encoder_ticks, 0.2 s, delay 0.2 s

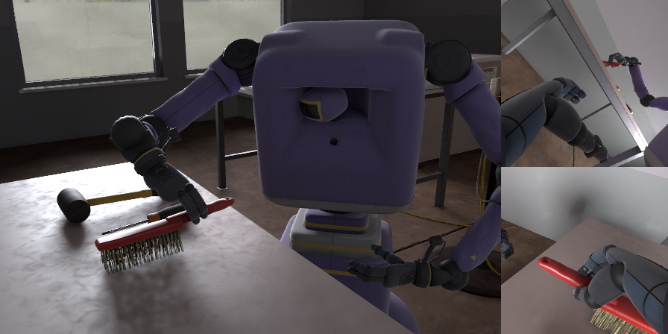R joints 56 44 -32 91 88 -77 -12, 569 -238 772, -29 30 -91, 71 70 0, 16, tips 17 26 105, 26 57 106, 7 57 106. L joints 27 40 -72 77 -1 52 123, 339 93 588, -41 -90 14, -90 42 9, 83, tips 17 11 104, 26 -92 107, 7 -92 107. Torso joints 174. Camera 1377 99 1142, -92 -25 -31, -26 97 -2
2683,2550,1687,3079,3053,1170,1915,16,17,26,105,26,57,106,7,57,106,2359,2499,1230,2922,2033,2642,3453,83,17,11,104,26,-92,107,7,-92,107,174

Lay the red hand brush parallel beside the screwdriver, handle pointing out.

2678,2547,1687,3077,3055,1172,1914,1,20,52,94,26,38,97,7,45,102,2359,2499,1230,2922,2033,2642,3452,83,17,11,104,26,-92,107,7,-92,107,174
